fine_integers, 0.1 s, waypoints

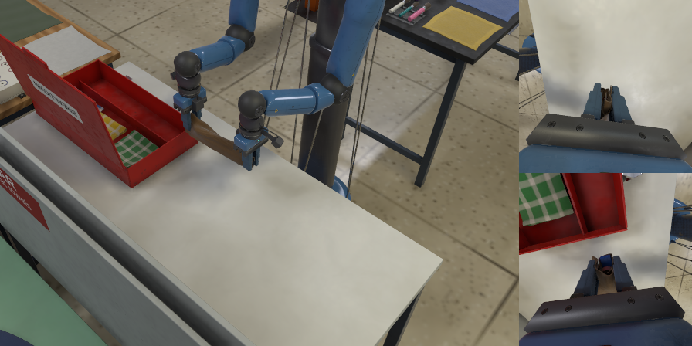R 457 -119 152, 0 0 -100, -100 2 0, 30. L 459 140 152, 0 0 -100, 100 -2 0, 19. Base. Camera 1304 913 1305, -52 -46 -72, -68 74 3
45666,-11860,15207,-21977,22436,-37,3012,45889,14030,15214,22391,22037,-30,1860,0,0,0

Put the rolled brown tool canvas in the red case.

45587,-11852,15366,-22051,22306,9,2111,45861,14012,15391,22307,22120,-97,943,-10,-1216,-9
